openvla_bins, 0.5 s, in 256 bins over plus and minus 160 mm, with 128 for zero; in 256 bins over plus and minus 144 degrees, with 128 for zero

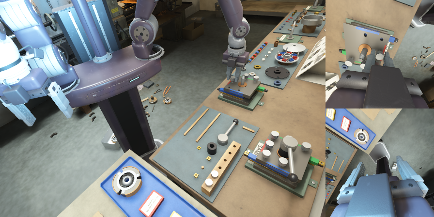R -298 19 478, 16 73 67, -98 20 2, 94. L 324 -143 839, 16 73 67, -78 -32 54, 27. Base. Camera 613, -16 -73 -67

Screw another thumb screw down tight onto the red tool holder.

128 128 128 128 128 128 255 128 128 128 119 86 90 72 128 128 128
